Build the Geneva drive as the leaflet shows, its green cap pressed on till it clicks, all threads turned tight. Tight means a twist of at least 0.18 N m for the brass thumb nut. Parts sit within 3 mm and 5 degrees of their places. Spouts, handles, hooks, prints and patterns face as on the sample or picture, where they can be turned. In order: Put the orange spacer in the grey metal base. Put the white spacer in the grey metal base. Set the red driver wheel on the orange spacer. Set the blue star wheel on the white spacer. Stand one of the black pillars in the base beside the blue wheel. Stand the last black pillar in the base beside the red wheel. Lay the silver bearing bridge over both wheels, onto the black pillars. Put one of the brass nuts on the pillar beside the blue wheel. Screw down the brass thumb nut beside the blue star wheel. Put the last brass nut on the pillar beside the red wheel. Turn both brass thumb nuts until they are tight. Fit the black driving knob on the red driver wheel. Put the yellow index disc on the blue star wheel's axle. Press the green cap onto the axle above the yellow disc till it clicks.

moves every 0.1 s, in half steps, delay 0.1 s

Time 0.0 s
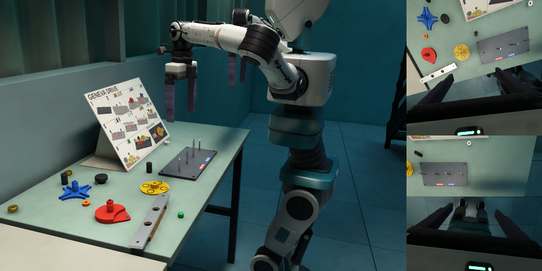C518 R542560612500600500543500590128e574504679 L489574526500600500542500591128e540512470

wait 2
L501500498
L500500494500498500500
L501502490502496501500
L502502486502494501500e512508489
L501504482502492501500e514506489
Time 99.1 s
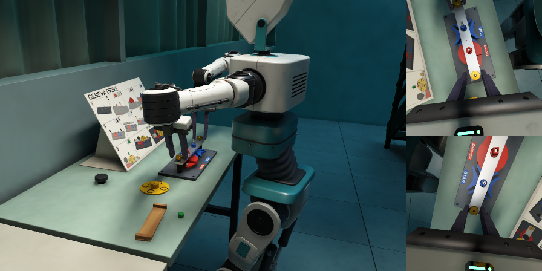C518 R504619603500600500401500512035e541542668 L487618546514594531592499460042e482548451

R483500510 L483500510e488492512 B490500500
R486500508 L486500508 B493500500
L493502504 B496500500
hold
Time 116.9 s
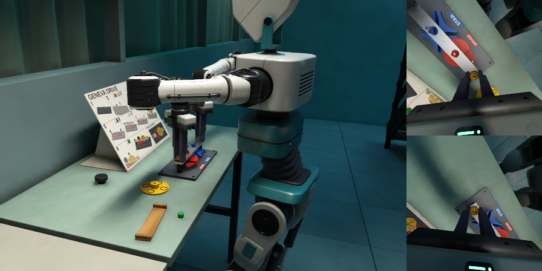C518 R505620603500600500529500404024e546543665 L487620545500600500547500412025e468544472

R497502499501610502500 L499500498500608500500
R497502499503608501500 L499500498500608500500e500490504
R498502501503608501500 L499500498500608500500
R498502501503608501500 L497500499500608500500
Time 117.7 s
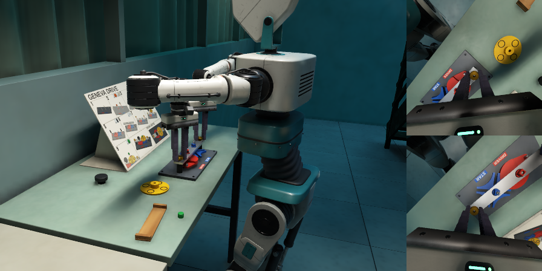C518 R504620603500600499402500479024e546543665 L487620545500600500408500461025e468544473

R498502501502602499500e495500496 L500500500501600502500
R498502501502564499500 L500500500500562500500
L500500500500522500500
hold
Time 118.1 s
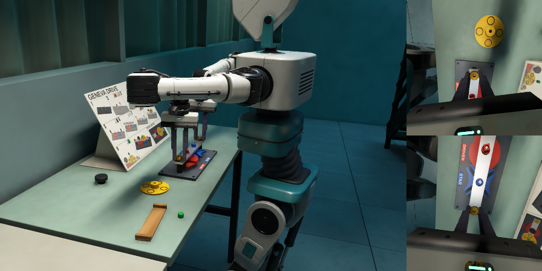C518 R504620603500600500404500527024e546543665 L487620545500600500400500508025e468542473

hold
R500500500500500500500
hold
hold
hold
R500500500500500500511 L500500500501500502510
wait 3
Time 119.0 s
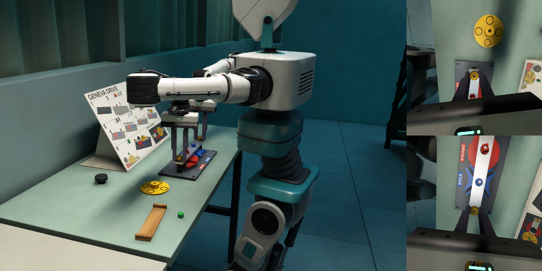C518 R504620603500600499404500528024e546543665 L487620545500600500400500508025e468542473

hold
hold
R500500500500496500500 L500500500500496500500
R500500500502462499500 L500500500500462500500
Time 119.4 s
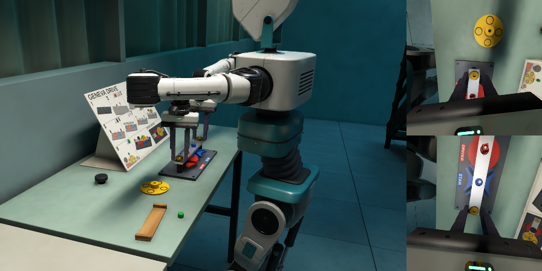C518 R504620603500600499404500527035e546543665 L487620545500600500400500508035e468542473

R500502500502418499500 L500500500500418500500
R500502500500394500500 L500500500500394500500
R500500500500390500500 L500500500500390500500e500502500
R500500500500390500500 L500500500500390500500
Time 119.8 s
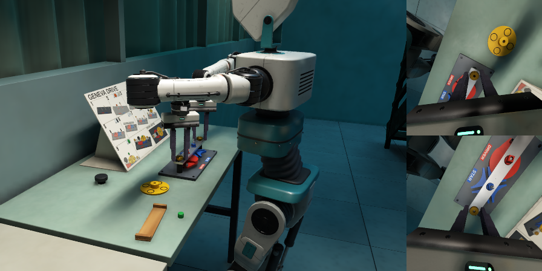C518 R504620603500600500406500466035e545543665 L487620545500600500415500448035e468543473

R500500500500388500500 L500500500500390500500
R500500500500388500500e500492500 L500500500500390500500e500500500
R500500500499390498500 L500500500500388500500
R500500500499390498500 L500500500500388500500
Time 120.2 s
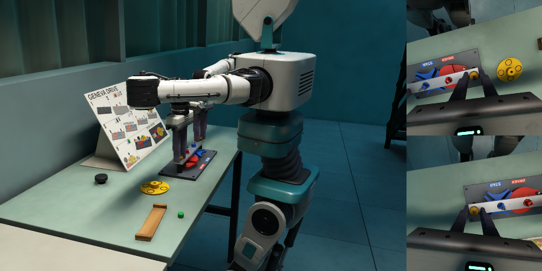C518 R504620603500600500454500411035e545543665 L487620545500600500472500404035e468544473

R500500500500390500500 L500500500500390500500e500502500
R500500500500390500500 L500500500500390500500
R500500500500388500500 L500500500500390500500
R500500500500388500500 L500500500500390500500e498502501
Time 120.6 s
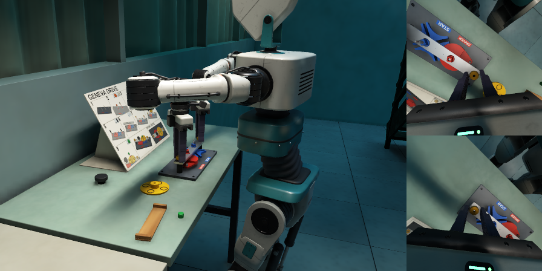C518 R504620603500600500535500406035e545542665 L487620545500600500553500415035e468544473

R500500500499390498500 L500500500500390500500
R500500500499390498500 L500500500500390500500
R500500500500390500500 L500500500500388500500e497498499
R500500500500390500500 L500500500500388500500
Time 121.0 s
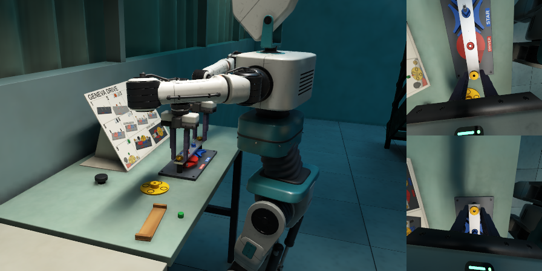C518 R504620603500600500597500475035e545543665 L487620545500600500600500494035e468545472

R500500500500390500500 L500498500500390500500
R500500500500390500500 L500500500500390500500
R500500500499388498500e500494500 L500500500500390500500
R500500500499388498500 L500500500500390500500
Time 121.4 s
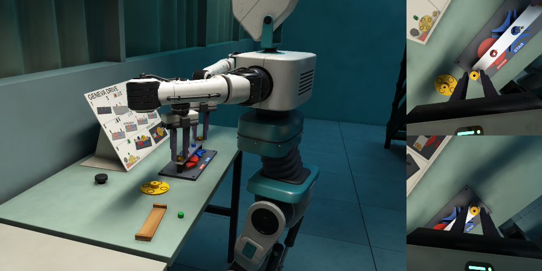C518 R504620603500600500589500546035e545543665 L487620545500600500578500563035e468546472

R500500500500390500500 L500500500500388500500e499498498
R500500500500390500500 L500500500500388500500
R500500500500390500500 L500500500500390500500
R500500500500390500500 L500500500502390499500
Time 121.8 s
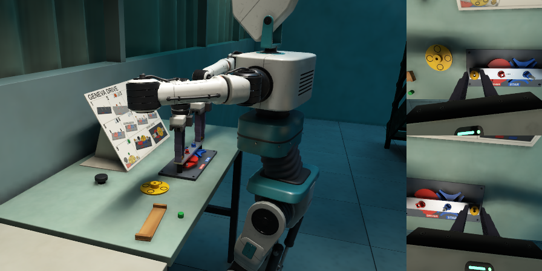C518 R504620603500600500523500597035e545543665 L487620545500600500504500600035e468546473

R500500500500390500464e499494498 L500500500500390500465e500498496
R500500500500400500500 L500500500500400500500
R500500500500416500500 L498500501500416500500
R500500500500448500500 L500500500500448500500
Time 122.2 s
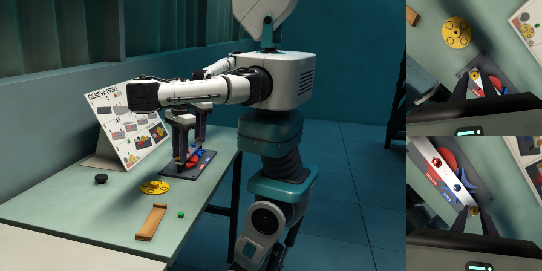C518 R504620603500600500446500584035e545542665 L487620545500600500430500572035e468546472

R500500500500480500500
hold
L500500500500500500500
hold
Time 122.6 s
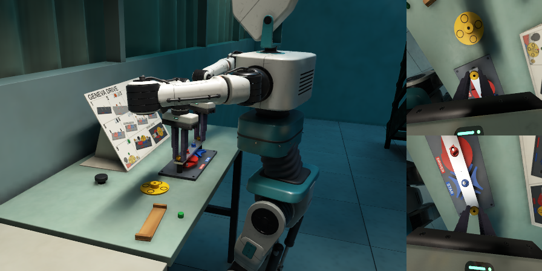C518 R504620603500600500427500569024e545542665 L487620545500600500415500553025e468547472

R500500500
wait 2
R500500500500546500500 L500500500500546500500
R500500500500592500500 L500500500500592500500
R500500500500608500500 L500500500500606500500e499490498
R500500500500608500500 L500500500500608500500
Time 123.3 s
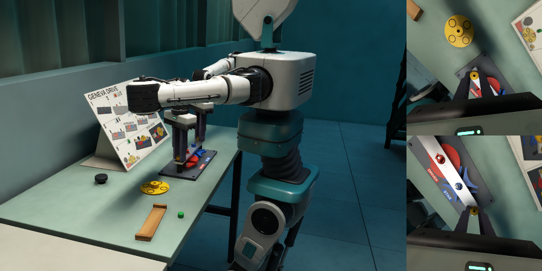C518 R504620603500600500464500593024e545543665 L487620545500600500447500585025e468546472

R500500500500608500500 L500500500500608500500
R500500500502608499500e500492500 L500500500500608500500
R500500500502608499500 L500500500500608500500e500496500
R500500500502608499500 L500500500500608500500
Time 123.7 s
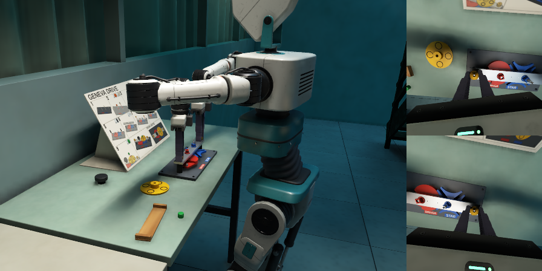C518 R504620603500600500535500594024e545542665 L487620545500600500516500599025e468546472

R500500500502608499500 L500500500500610500500
R500500500502608499500 L500500500500608500500
R500500500502608499500 L500500500500608500500e499494498
R500500500502608499500 L500500500500608500500
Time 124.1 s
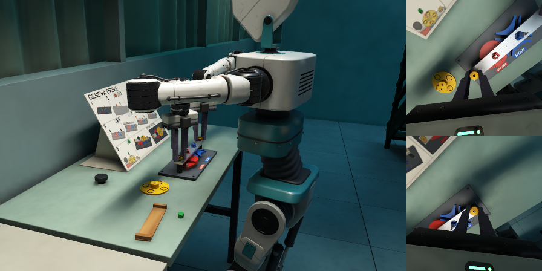C518 R504620603500600500593500537024e546542665 L487620545500600500584500555025e468546472

R500500500502608499500 L500500500500608500500
R499500498502610499500 L500500500500608500500
R499500498502610499500 L500500500500608500500e498496501
R499500498500608500500 L500500500500608500500
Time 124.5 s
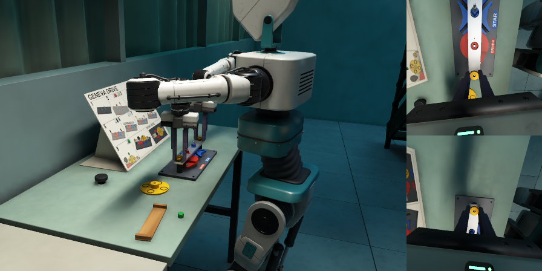C518 R504620603500600500590500457024e546542665 L487620545500600500597500476025e468545473

R499500498500608500500 L500500500500610500500
R499500498500608500500 L500500500500610500500e499494498
R499500498500608500500 L500500500500608500500
R500500500500608500500 L500500500500608500500
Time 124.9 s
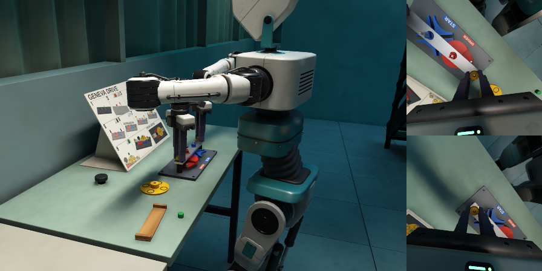C518 R504620603500600500529500404024e546542665 L487620545500600500547500412025e468544473

R500500500502608499500 L500500500500608500500
R500500500502608499500e498502497 L500500500500608500500e500492500
R500500500502608499500 L499500498500608500500
R500500500502608499500 L500500500500608500500
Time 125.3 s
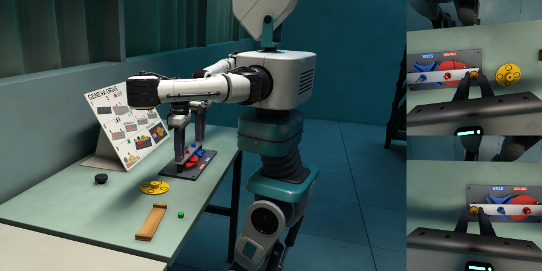C518 R504620603500600500449500414024e546543665 L487620545500600500467500406025e468543473

R500500500502610499500 L500500500500608500500
R500500500502606499500 L500500500500604500500
R500500500500490500500 L500500500500490500500
hold
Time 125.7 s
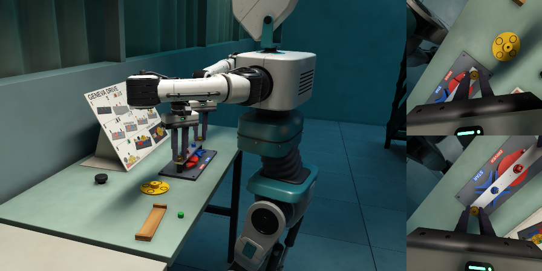C518 R504620603500600500403500475024e545544665 L487620545500600500409500459025e468543473

hold
hold
hold
L500500500500542500500
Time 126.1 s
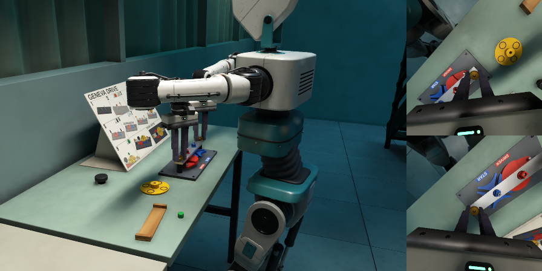C518 R504620603500600500410500455024e546544665 L487620545500600500421500439025e468544473

L500500500500584500500e500492500
L500500500500596500500
L500500500500590500500
L502500499500556500500
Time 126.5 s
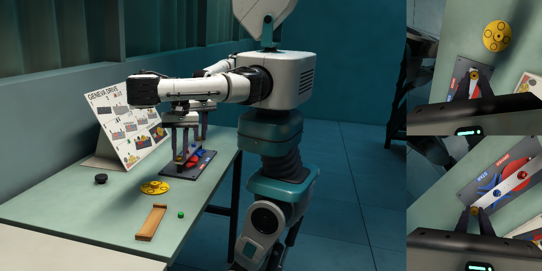C518 R504620603500600500411500455024e546544665 L487620545500600500400500492025e468543473

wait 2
L502500499500500500500
hold
L500500500500500500511
hold
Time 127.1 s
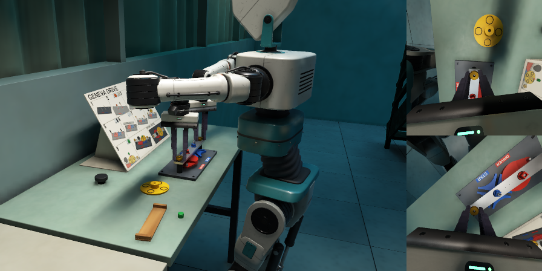C518 R504620603500600500411500454024e546544665 L487620545500600500400500509025e468543473

hold
hold
R500500500500504500500 L500500500500492500500
R500500500500530500500 L500500500500452500500
